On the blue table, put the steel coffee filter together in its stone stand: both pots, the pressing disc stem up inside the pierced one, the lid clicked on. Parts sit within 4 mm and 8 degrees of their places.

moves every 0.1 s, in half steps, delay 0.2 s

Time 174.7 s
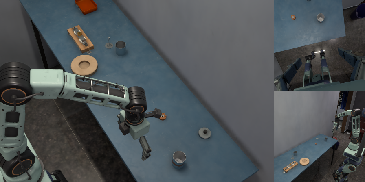C555 R502792401500600501555501417138e422690390

hold
B503502500
B509507500
B519513500
B528519500
B536525500
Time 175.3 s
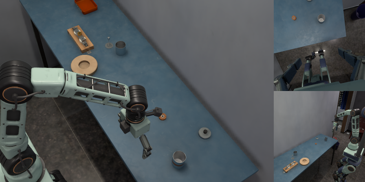C555 R503792404500600501555501417138e422690392

B543530499
B548533499
B550534500
B550535500
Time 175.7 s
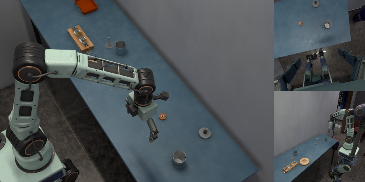C555 R511792422500600501555501416138e429690409

B547534499
B545532499
B540528500
B534523500
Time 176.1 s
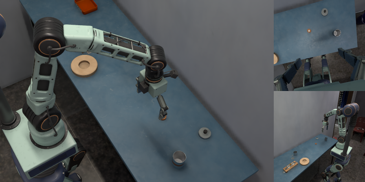C555 R520792446500600501555500416138e439690433

B526517500
B516511500
B506505500
hold
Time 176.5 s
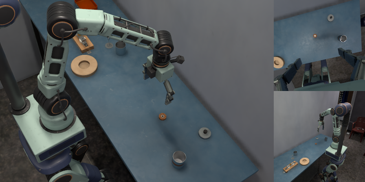C555 R527792462500600500555500416138e446690450

hold
hold
hold
R493504519500502500500
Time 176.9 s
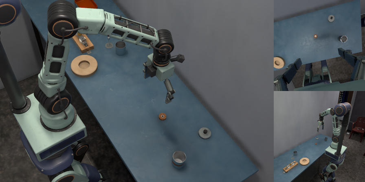C555 R527792462500600501555501416138e446690452

R488508541500504500500
R480512568500506500500
R471516586500510500500
R469520596500510500500
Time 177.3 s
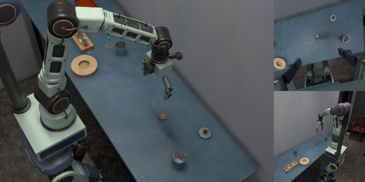C555 R525793468500600501553500415138e446690453

R468522602500510500460
R468522602500510500460
R467522599502510501460
R467524599503510499460
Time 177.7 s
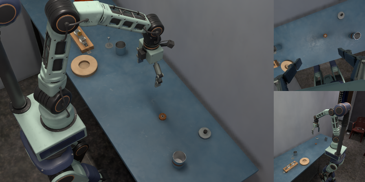C555 R518798489500600500546500411134e445690457

R469526600503510499461
R469526600500510500500
R469528600500510500500
R467530601502510501500
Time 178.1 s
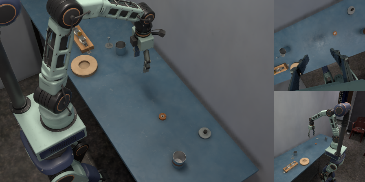C555 R510803511500600500539500408082e446693466

R467530599502510501500
R470532599503510499500
R470534599503510499500e498532563
R469534596502510501500
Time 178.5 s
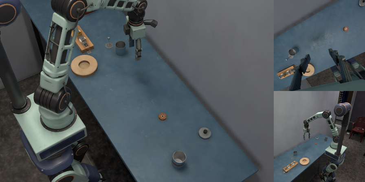C555 R503809533500600499532499405078e448698478

R469538596500510500500
R471542592503510499500
R471546592503508499500
R472550589502508501500
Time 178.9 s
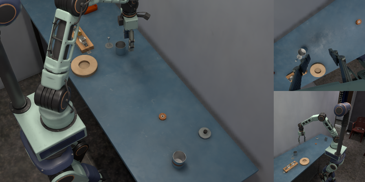C555 R496817554500600499524499403078e447706492

R473556587502508501500
R476562577503508499500
R481566566503508499500
R488562545
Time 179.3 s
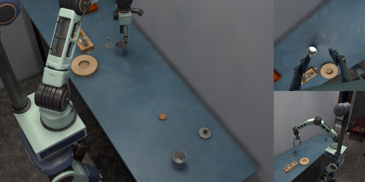C555 R489829573499600499518499402078e447718506

R494552523
R498534510
R500518504501502498500
R500510500
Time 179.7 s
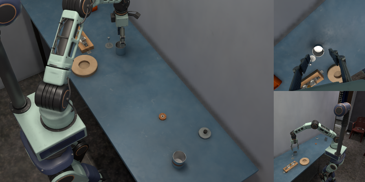C555 R487841581500600500516500401079e448730515

R501506498500500500500
hold
hold
hold
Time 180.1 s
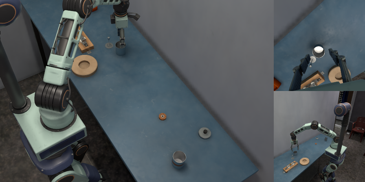C555 R487843581500600500515500401079e448731516

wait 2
R497524503
R495548506
R495562506
R499556502
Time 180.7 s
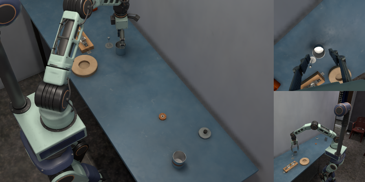C555 R486847582500600500515500401078e448732516

R502538501
R500522500502500501474
R500510500
hold
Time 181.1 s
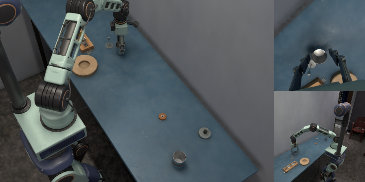C555 R486857582500600499515499401079e449739519

hold
hold
hold
R499500502500500500496
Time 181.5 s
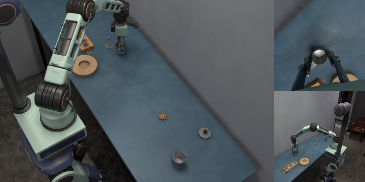C555 R486858582500600500515500401056e450739519

hold
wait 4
R500484500
R498462499
R495434497500498500500
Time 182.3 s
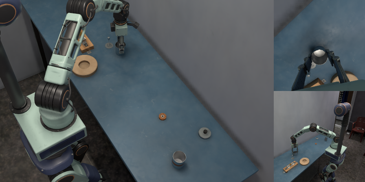C555 R486858582500600500515500401055e449740519

R488416492498496499500
R476408485498494499500
R464410479500490500500
R445424470500486500500
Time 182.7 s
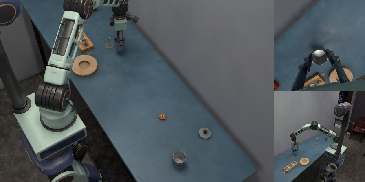C555 R485845582500600500516500401055e447732516

R431440464497482501500
R418464458497478501500e452446460
R413486454497478501500
R413506451498478499500
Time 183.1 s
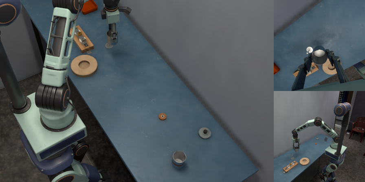C555 R474829575500600501526501403055e440716506

R413520454500478500500
R417534455499478502500
R423546458499480502500
R433556463499484502500
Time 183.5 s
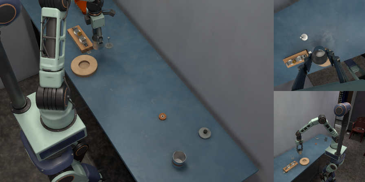C555 R455829565501600501542500409055e431707498

R445562470497486501500
R465558481500490500500
R481548489500494500500
R492532494
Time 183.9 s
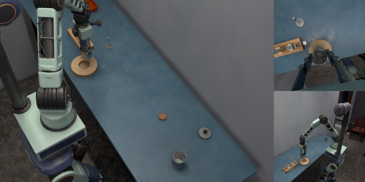C555 R441841556500600500553500415055e426707498

R498520499
R500510500
R500504500
R500502500
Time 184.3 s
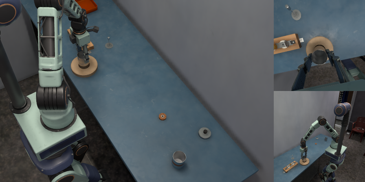C555 R438849555500600500556500417055e426711502

hold
hold
hold
R500502500
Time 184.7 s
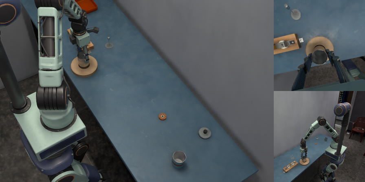C555 R438849555500600500555500417055e426711502

R499506497
R499510497
R499510497
R498510499
R500510500
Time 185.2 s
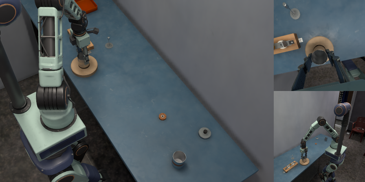C555 R438851554500600500555500417055e426711503

R500512500
R500512500
R500510500
R500510500
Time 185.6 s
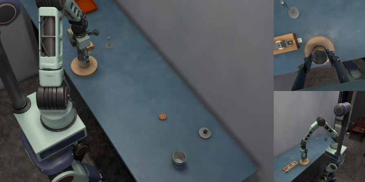C555 R438854554500600500555500417055e426713504

R500510500
R498508499
R498504499
R500502500
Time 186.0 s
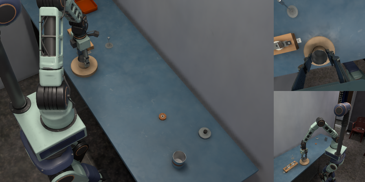C555 R438856554500600500555500417055e426714505

hold
hold
R500500500500500500515
hold
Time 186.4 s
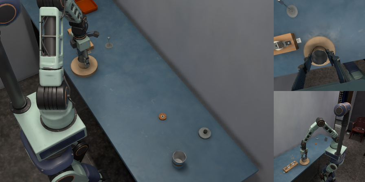C555 R438856554500600500555500417055e426714506

hold
hold
hold
hold
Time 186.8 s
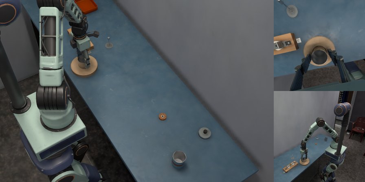C555 R438856554500600500555500417071e427714506

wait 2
R500480500
R500460500
R504446495
R511444485
R530450463
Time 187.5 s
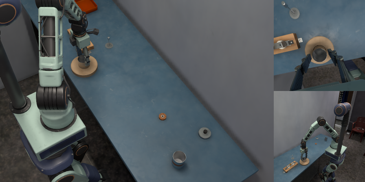C555 R438850554500600500555500417071e426712503

R546458442
R558466426
R564472419500500500507
R567478416
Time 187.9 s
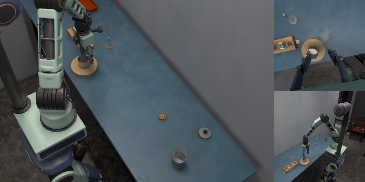C555 R446840545500600500555500417071e429704493

R567484416
R568486415
R567488416
R568490415
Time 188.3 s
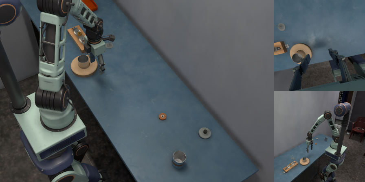C555 R460836527500600501555501417078e435697481

R566492418
R567492416
R568492415
R568494415
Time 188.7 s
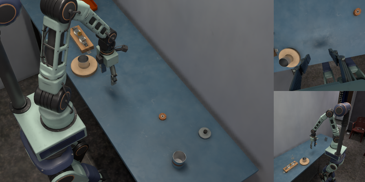C555 R475834509500600501555501417078e441693471

R565496416
R568496415e520500485
R567496416e523504489
R567498416
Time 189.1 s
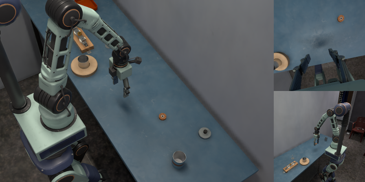C555 R490832491499600501555501417078e446692464

R568500415
R568502415
R567502416
R570502415
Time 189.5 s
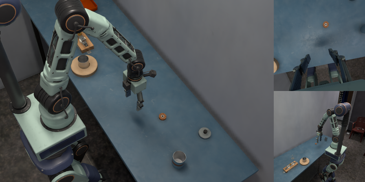C555 R506832473500600501555501417078e452693460

R570502415498500499500
R567504416
R567506416
R568506415
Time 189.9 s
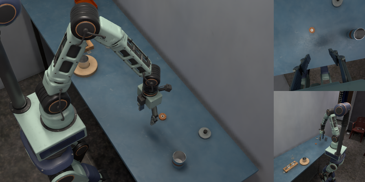C555 R521832454500600501556501417078e462696457

R568508415
R568510415
R567514416
R564518419
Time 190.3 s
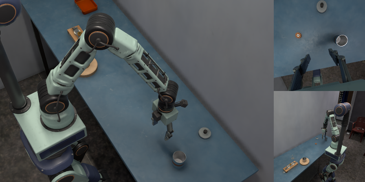C555 R536834436500600500556501417078e474701452

R558520427e551542475
R546520442
R534522459
R516520479
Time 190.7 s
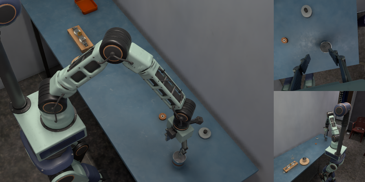C555 R550837420500600500556501417078e486710445

R506516492
R503510499
R500506500
hold
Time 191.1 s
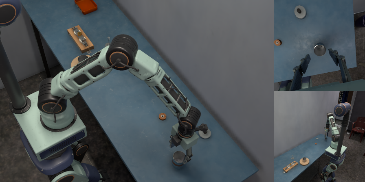C555 R553841416500600500556500417078e492715442

hold
hold
R505520498
R510540498
R507550499
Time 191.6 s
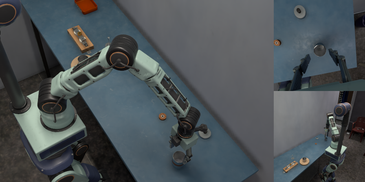C555 R553842416500600500556500417078e492715442

R502546501
R499534502
R500520500500500500472
R500510500
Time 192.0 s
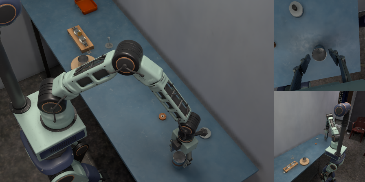C555 R554851415500600500556500417078e497721441

R500504500
R500502500
hold
hold
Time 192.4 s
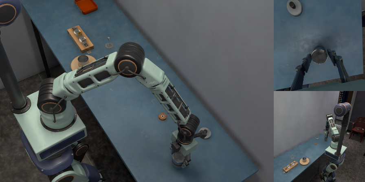C555 R554854415500600500556500417060e498723441

hold
R500500500500500500493
R500500500500500500504
hold
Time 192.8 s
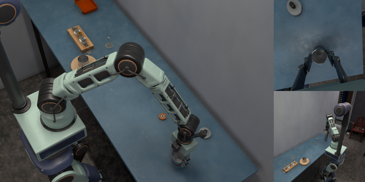C555 R554854415500600500556500417055e498723441

hold
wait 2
R499482502
R494460508
R479444528
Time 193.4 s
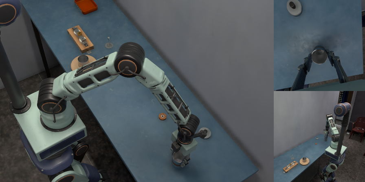C555 R554854415500600500556500417055e498723441

R460442550
R447446568
R438454577
R435464580
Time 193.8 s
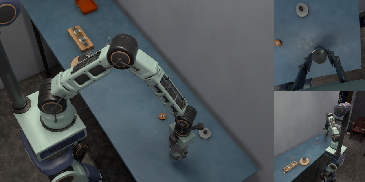C555 R550844421501600500556500417055e490714444

R434470582
R433474584
R432478585
R431480587
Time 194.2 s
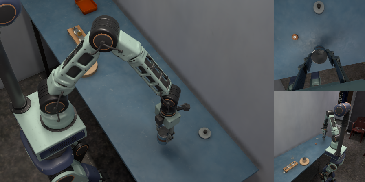C555 R535835438501600500555499417055e476703452

R431482587
R430484585
R429486586
R431488587
